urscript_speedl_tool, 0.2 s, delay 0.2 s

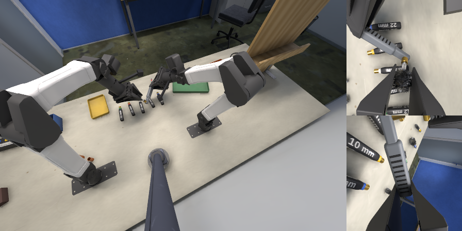R -121 524 461, -78 53 34, -57 -82 -3, 21. L -168 496 371, 41 91 5, 12 1 -99, 27. Camera 626, 0 88 47, 100 0 0

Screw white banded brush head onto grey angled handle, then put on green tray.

speedl(in_tool([0.000, -0.008, 0.000, 0.04, -0.01, 0.01]), a=5) # right
rq_move(200) # right
speedl(in_tool([-0.002, 0.013, 0.008, 0.20, 0.02, 1.23]), a=5) # left
rq_move(168) # left
